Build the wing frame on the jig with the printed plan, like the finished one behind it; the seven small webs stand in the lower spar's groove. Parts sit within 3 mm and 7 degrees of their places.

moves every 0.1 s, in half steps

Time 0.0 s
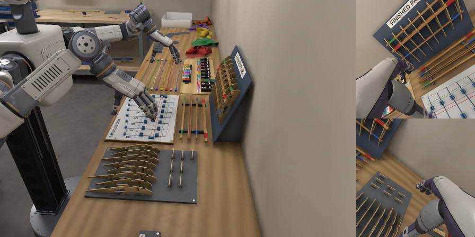C532 R468596409500600500600500492096t515488623i521606624m504606625r487607622l472604602e386586363 L484602536500600500400500507096t515512623i521394624m504394625r487393622l472396602e432587609

hold
B500496500
B500487500
B500474500
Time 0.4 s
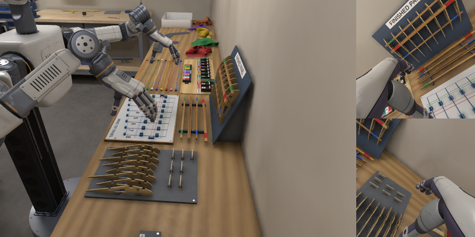C532 R468596406500600500600500493096t515488623i521606624m504606625r487607622l472604602e386586361 L484602533500600499400500507096t515512623i521394624m504394625r487393622l472396602e431587607

B500461500
B501450500
B501443500
B500439500
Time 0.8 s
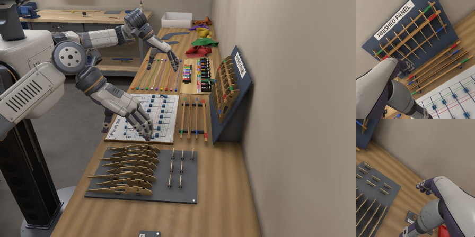C532 R467596383500600500600500492096t515488623i521606624m504606625r487607622l472604602e385586341 L483602510500600500400500507096t515512623i521394624m504394625r487393622l472396602e430587587

B500437501
B500439501
B501444500
B501451500
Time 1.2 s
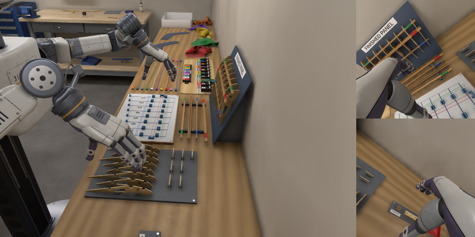C532 R465596357500600501600500493096t515488623i521606624m504606625r487607622l472604602e384586315 L481602484500600500400500507096t515512623i521394624m504394625r487393622l472396602e428587560

B500462500
B500474500
B500487500
hold
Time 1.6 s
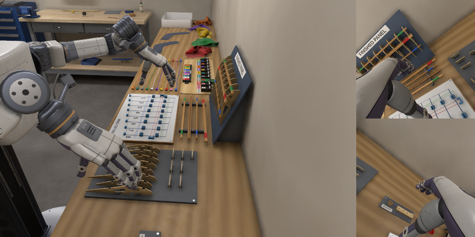C532 R464596347500600501600500493096t515488623i521606624m504606625r487607622l472604602e383586302 L480602474500600500400500507096t515512623i521394624m504394625r487393622l472396602e427587548

hold
B500500500
Lr500502501
Li501500500m501500500r500525500l501510505
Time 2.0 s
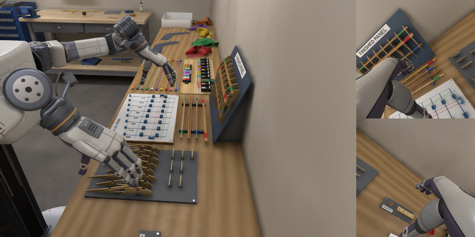C532 R464596348500600500600500493096t515488623i521606624m504606625r487607622l472604602e383586302 L480602475500600500400500507096t515512623i521394624m504394625r488395622l472396602e427587548

Li502500500m502500500r501555484l504540505
Li502500500r502559458l507562483
Lr502537446l506551456
Lr501512463l503523457
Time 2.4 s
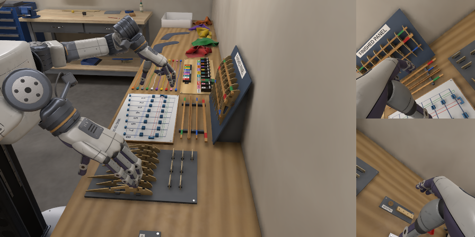C532 R464596348500600500600500493096t515488623i521606624m504606625r487607622l472604602e383586302 L480602475500600500400500507096t515512623i523394624m506394625r490460574l479462575e427587548

Ll500502475
Lr500499497l500499494
R498500499 Lt500494501i501509501m500507500r500499499l500499496
R494500495 L503504503t500488501i501515501m500512500
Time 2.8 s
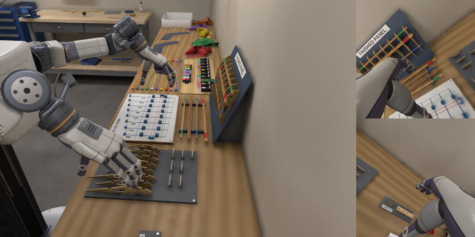C532 R464596348500600500600500493096t515488623i521606624m504606625r487607622l472604602e383586302 L480602475500600500400500507094t515509624i524401625m506398625r490460567l478461561e427587548

R485500489 L506506507t500486501i500514500m500512500
R472500479 L510512511t500487500i500511500m500512500
R459500468 L517518516t500487500i500512500m500512500
R447498458 L522526523t500487500i500513500m500512500
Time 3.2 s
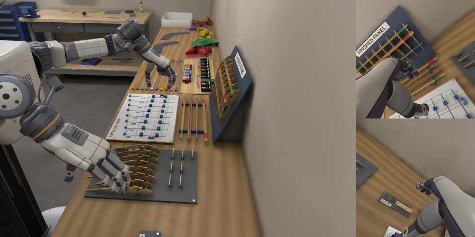C532 R457596342500600500600500493096t515488623i521606624m504606625r487607622l472604602e375585300 L483605477500600500400500507060t515491624i524418625m506414625r490460566l478461560e426588549

R441498456 L529530529t500488500i500512500m500512500
R444500459 L533538535501500498500t500490500i500512500m500512500
R454500466 L537542539500500496500t500491500i500512500m500512500
R470500475 L541546541t500491500i500511500m500512500
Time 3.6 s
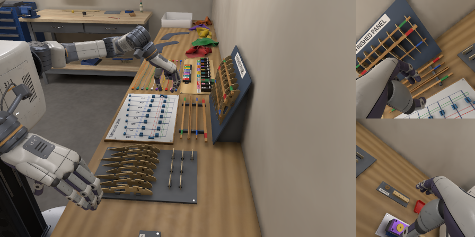C532 R446596334500600500600500493096t515488623i521606624m504606625r487607622l472604602e359583297 L490613485502600500400502507032t515478624i524433626m506430625r490460566l478461560e423592553

R484500486 L541546541499500497500t500490500i500506500m500511500
L541546541500500496500t500491500i500503500m500505500
L541546541500498496500t500496500m500503500
R500500500 L541546541500498496500t500500499i500501500
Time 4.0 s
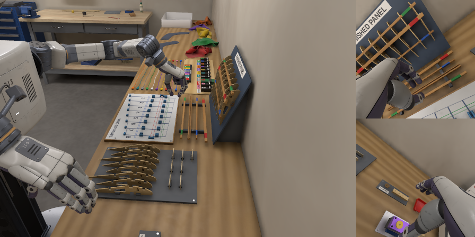C532 R445596333500600500600500493096t515488623i521606624m504606625r487607622l472604602e355583297 L499623494504600500400504507017t515470625i524438626m506437626r490460566l478461560e419596556

L541544541500500496500t500496499i499503499m500504499r500500499l501500499
L540544542500500496500t500499500i500501500m500501500l501500500
L539544540t500496499i500502499m500502499l501500499
L539546540500500496500t501492498i500503499m500503498r500500497l500500498e494508504
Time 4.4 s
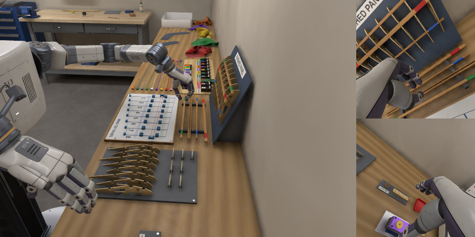C532 R445596333500600500600500493096t515488623i521606624m504606625r487607622l472604602e355583297 L507632502506600500400506507013t515468624i524440625m506440625r490460566l479461559e417600557

L536544536t500500501i500499500m500499500r500500501l500500501
L530542531500498496500r500500501l500500501
L522540523
L515536516
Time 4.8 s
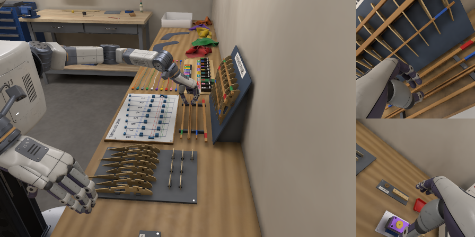C532 R445596333500600500600500493096t515488623i521606624m504606625r487607622l472604602e355583297 L514642509508600499401508506014t515468625i524439625m506439625r490460566l478461559e416602557

L507532508
L504522502
L502512501
hold
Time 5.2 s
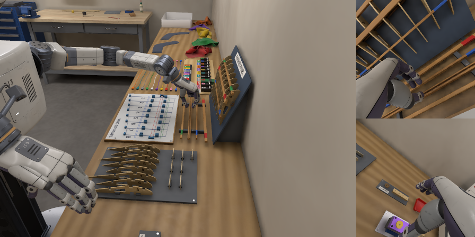C532 R445596333500600500600500493096t515488623i521606624m504606625r487607622l472604602e355583297 L514646509508600500401508506014t515468625i524439625m506439625r490460566l478461559e416604556

L500502500
hold
hold
L501504498
L499512497
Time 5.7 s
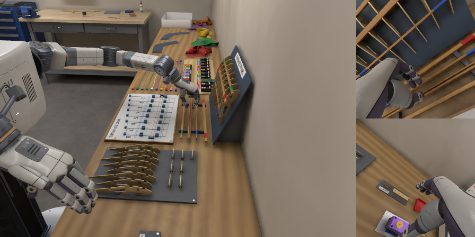C532 R445596333500600500600500493096t515488623i521606624m504606625r487607622l472604602e355583297 L515647509508600499401508506014t515468625i524439625m506439625r490460566l478461559e416604556

L500524496
L500534496
L500538496
L499538497499502497500
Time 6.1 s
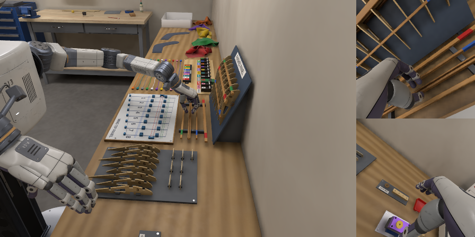C532 R445596333500600500600500493096t515488623i521606624m504606625r487607622l472604602e355583297 L514653508508600499401508506014t515468625i524439625m506439625r490460566l478461559e416607556

L499528497
R498500499498500499500 L500518500500500500500
hold
L500502500
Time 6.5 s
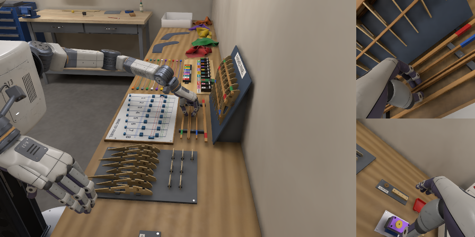C532 R445596333500600500600500493096t515488623i521606624m504606625r487607622l472604602e355583297 L514657508509600499401509506014t515468625i524439625m506439625r490460566l478461559e416609555

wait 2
Lt500493499i500504500m500504500
hold
Lt500494500i500504500m500505500
Lt500496499i500501499m500501499
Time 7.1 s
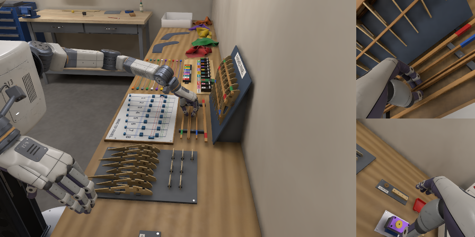C532 R445596333500600500600500493096t515488623i521606624m504606625r487607622l472604602e355583297 L514657508509600499401509506009t515465625i524441626m506441626r490460566l478461559e416609555

Lt501491497i499503499m500503498r500500498l500500498
Lt501485495i499506498m500506497r500500497l501500497
Lt501486495
Lt501486495i499508497m500508497r500500497l501499497
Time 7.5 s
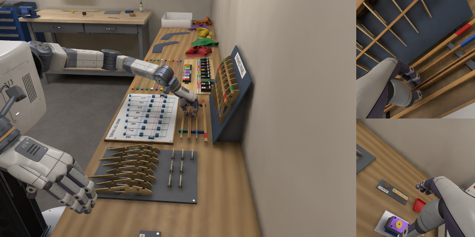C532 R445596333500600500600500493096t515488623i521606624m504606625r487607622l472604602e355583297 L514657508509600499401509506008t515463624i524441625m506441625r490460563l479461557e416609555

Lr500500497
L500498500l500499498
L500492500t501485495i498507498r500499497l500500498
L500486500
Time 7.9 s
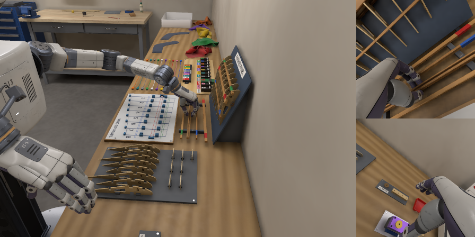C532 R445596333500600500600500493096t515488623i521606624m504606625r487607622l472604602e355583297 L514657508509600499401509506007t515464624i524442625m507441625r490460560l479460554e416608555

L494478499m499507497r500499497l500499498
L482468501
L463470503
L441482504r500499498l500499499e465482534
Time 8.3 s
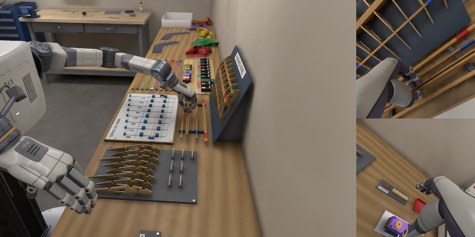C532 R445596333500600500600500493096t515488623i521606624m504606625r487607622l472604602e355583297 L511651508509600499401509506007t515464625i523441625m506441625r490459557l478459552e413606558

L421494506e450482543
L404498507e436482548
L397502508e433478546
L400502507
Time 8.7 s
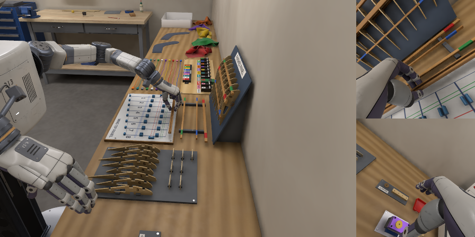C532 R445596333500600500600500493096t515488623i521606624m504606625r487607622l472604602e355583297 L492650510510600499401510506007t515464625i523441625m506441625r490458556l478458551e401602568

L412504506
L430508503
L454516503
L477520503
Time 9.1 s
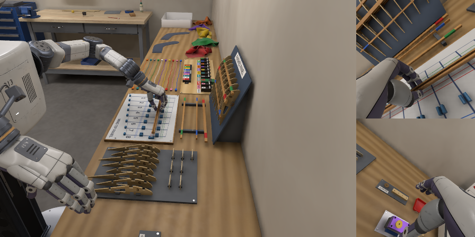C532 R445596333500600500600500493096t515488623i521606624m504606625r487607622l472604602e355583297 L477651510510600499401510506007t515464625i523441625m506441625r490458556l478458551e390598573

L493516501
L498510499
hold
hold
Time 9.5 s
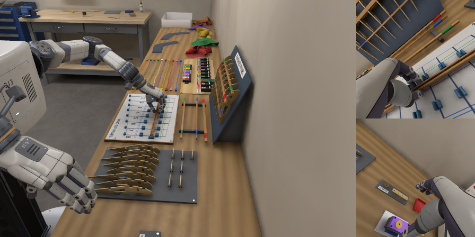C532 R445596333500600500600500493096t515488623i521606624m504606625r487607622l472604602e355583297 L475654510509600499401509506007t515464625i523441625m506441625r490458556l478458551e390599573

hold
Lt502485495r500499500l501501501
hold
hold
Ll501501501
hold
Ll501501501
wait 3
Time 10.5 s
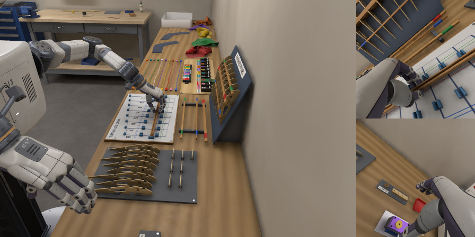C532 R445596333500600500600500493096t515488623i521606624m504606625r487607622l472604602e355583297 L475654510509600499401509506007t515464625i523441625m506441625r490457556l479460553e390599573

L502500501500502504500
L506500501500502515500
L506500501499502517500
L504504500
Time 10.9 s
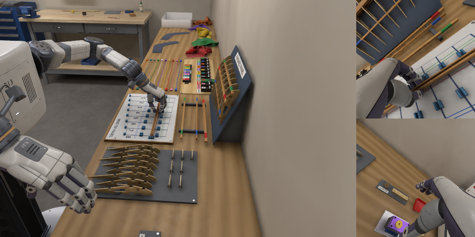C532 R445596333500600500600500493096t515488623i521606624m504606625r487607622l472604602e355583297 L476654510501600499400501508007t515464625i523441625m506441625r490457556l479460553e392599572

L500506500
L498506499
L498506499
L500508500
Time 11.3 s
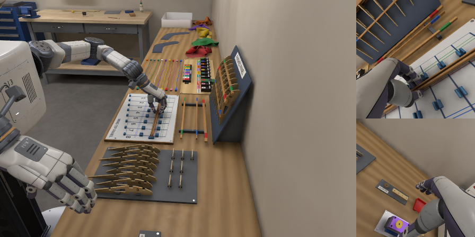C532 R445596333500600500600500493096t515488623i521606624m504606625r487607622l472604602e355583297 L476655510500600499400500508007t515464625i523441625m506441625r490457556l479460553e392599572

L500508500
L500506500
hold
hold
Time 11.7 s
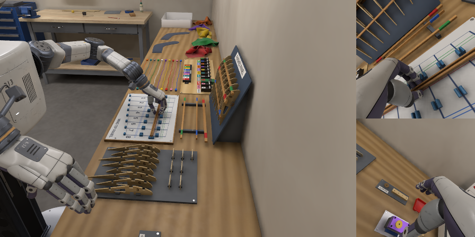C532 R445596333500600500600500493096t515488623i521606624m504606625r487607622l472604602e355583297 L476657510500600499400501508007t515464625i523441625m506441625r490457556l479460553e392600572

L502496501
L500492500
L500488500
L500488500
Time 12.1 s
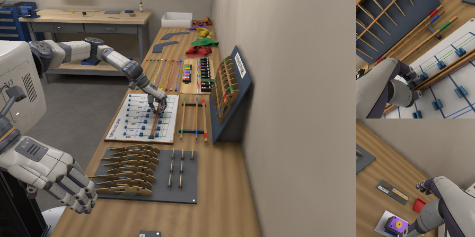C532 R445596333500600500600500493096t515488623i521606624m504606625r487607622l472604602e355583297 L476655511500600499400500508007t515464625i523441625m506441625r490457556l479460553e392599572

hold
hold
L500500500
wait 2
L500502500500502500500
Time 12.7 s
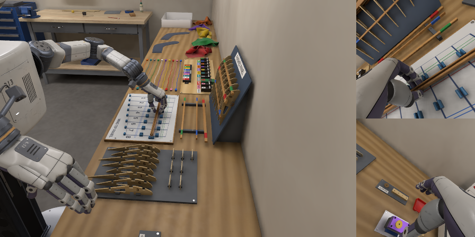C532 R445596333500600500600500493096t515488623i521606624m504606625r487607622l472604602e355583297 L476654510500600499400501508007t515464625i523441625m506441625r490457556l479460553e392599572

L502506501
L501508503
L500506500
L500506500
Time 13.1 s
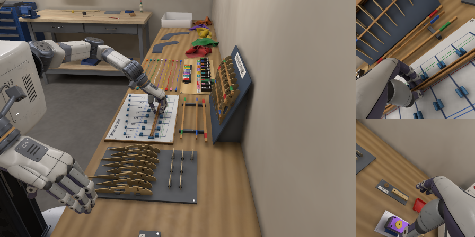C532 R445596333500600500600500493096t515488623i521606624m504606625r487607622l472604602e355583297 L476656511500600499400500509007t515464625i523441625m506441625r490457556l479460553e392599572

L500508500
L500508500
L500506500
hold
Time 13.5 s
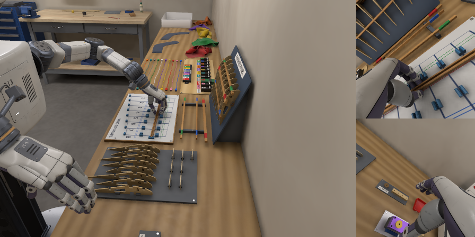C532 R445596333500600500600500493096t515488623i521606624m504606625r487607622l472604602e355583297 L476657511500600499400501509007t515464625i523441625m506441625r490457556l479460553e392600572

hold
Lt501489497i499505499m500505498l500501501
Lt500496499i500502499m500502499
Lt500501500i500499500m500499500l500499500
Lt500503500i500497500m500497500l500499499
Lt500505500i500495500m500495500
hold
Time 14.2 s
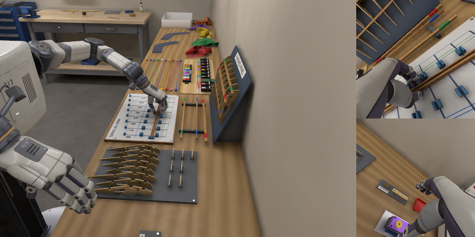C532 R445596333500600500600500493096t515488623i521606624m504606625r487607622l472604602e355583297 L476657511500600499400501509013t515466624i524438626m506438625r490457556l478460553e392600572

Lt500504500i500498500m500498500l501500500
Lt500504500
L500500500t500504500
L500492500t500504501
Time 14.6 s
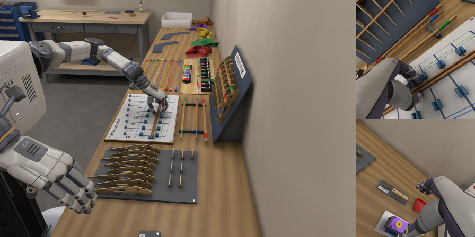C532 R445596333500600500600500493096t515488623i521606624m504606625r487607622l472604602e355583297 L476657511500600499400501509017t515468624i524436626m506436625r490457556l479460553e392600572

L500480500i500501500
L500456500t500501500r500502503l500500502
L499438497500502500500t500499500r500503504
R500500500 L497436488500506500500r500502507l500501505
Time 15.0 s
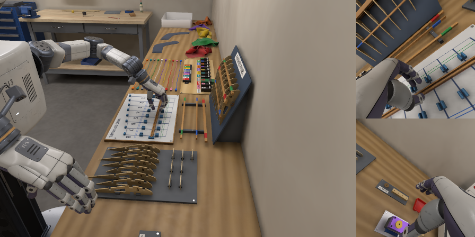C532 R445596333500600500600500493096t515488623i521606624m504606625r487607622l472604602e355583297 L476649510500600499400501509020t515471625i524437626m506436625r490459559l479460554e392598573

L497444472500512500500t500499500
L494464445500520500500r500500504l500501504
L492484422500526500500e543506478
L491498408500532500500r500500502
